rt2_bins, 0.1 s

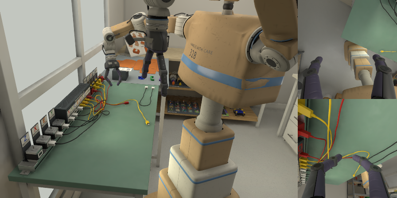R 330 -536 96, -2 39 -92, -100 -4 1, 26, tips 0 -22 146, 0 21 147. L 377 161 363, 0 0 -100, 0 -100 0, 126, tips 0 75 146, 0 -74 147. Base. Camera 622 712 583, -36 -84 -42, -93 37 5

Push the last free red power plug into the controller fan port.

0 125 136 127 127 128 155 202 128 128 128 128 128 128 128 128 128 128 128 128 0 128 128 128 128 128 128 128 128 128
